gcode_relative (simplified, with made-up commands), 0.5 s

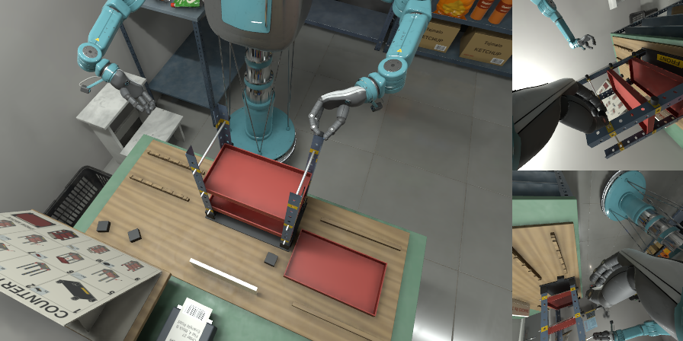R 604 -145 1024, 49 86 -15, -64 24 -73, 16, tips 15 31 124, 24 62 125, 7 62 125. L 589 421 1162, 94 -4 -34, 3 100 -2, 7, tips 16 -36 124, 24 -58 126, 6 -56 125. Base. Camera 1089 460 1785, -46 -21 -86, -39 92 -1

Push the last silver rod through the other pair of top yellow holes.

T1 G91 G1 X0.0 Y0.0 Z0.0 A0.0 B0.0 C0.0 S16.5
T2 G91 G1 X17.0 Y0.4 Z0.5 A0.0 B0.0 C0.0 S0.0
